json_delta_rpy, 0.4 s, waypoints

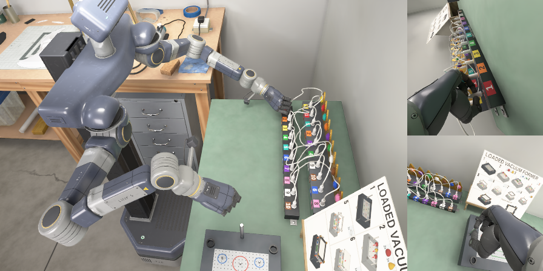R 442 -352 258, 5 26 -97, 98 -17 0, 0, tips 18 36 106, 18 57 108, 6 44 75, -10 40 66, -22 39 60. L 665 251 52, 87 16 -46, -22 97 -7, 1, tips 18 -34 107, 19 -55 108, 6 -45 62, -10 -43 56, -22 -42 51. Base. Camera 536 -780 1032, -19 64 -74, 98 16 -11

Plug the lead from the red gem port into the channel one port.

{"right": {"position": {"x": 0.2, "y": -0.1, "z": -0.1}, "index": {"index_x": -0.6, "index_y": 0.0, "index_z": 0.0}, "middle": {"middle_x": 0.4, "middle_y": -0.4, "middle_z": -0.5}, "ring": {"ring_x": -0.1, "ring_y": 0.0, "ring_z": -0.6}, "little": {"little_x": 0.2, "little_y": 0.0, "little_z": 0.1}}, "left": {"position": {"x": -2.2, "y": 1.5, "z": -4.6}, "grip": 0.00, "thumb": {"thumb_x": 3.0, "thumb_y": -19.5, "thumb_z": -12.0}, "index": {"index_x": 3.3, "index_y": 18.5, "index_z": -13.0}, "middle": {"middle_x": 0.0, "middle_y": 0.4, "middle_z": 0.3}, "ring": {"ring_x": -0.1, "ring_y": -0.3, "ring_z": -0.1}, "little": {"little_x": 0.4, "little_y": 0.0, "little_z": -0.1}}}
